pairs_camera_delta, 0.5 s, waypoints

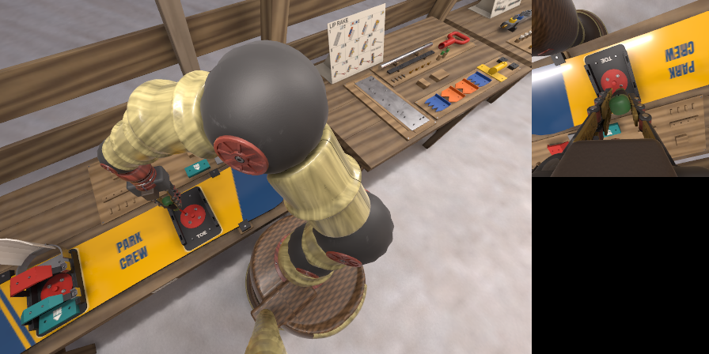R -316 83 706, 0 48 88, -96 24 -13, 32. Base. Camera 865, 0 -48 -88

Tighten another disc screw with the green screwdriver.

position x=-18 y=-2 z=+3 rotation rx=-0.3 ry=+28.2 rz=+52.8 grip=-10 | base forward=+0 left=+0 turn_left=+0.0
